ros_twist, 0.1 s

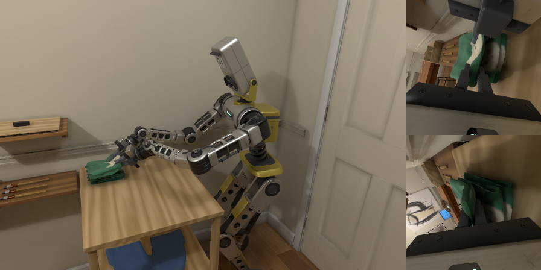R 706 -91 844, 75 29 -59, -58 -14 -80, 8. L 661 -12 864, 78 -36 -51, -59 -14 -79, 18. Base. Camera 523 1240 1488, -20 -91 -36, -98 21 2

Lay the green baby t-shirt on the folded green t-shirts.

right_twist: {linear: {x: 0.000, y: 0.000, z: 0.000}, angular: {x: 0.00, y: 0.00, z: 0.00}}
right_gripper: {position: 0.007}
left_twist: {linear: {x: -0.034, y: 0.018, z: 0.025}, angular: {x: 0.00, y: 0.00, z: 0.00}}
left_gripper: {position: 0.018}
cmd_vel: {linear: {x: 0.000, y: 0.000}, angular: {z: 0.00}}
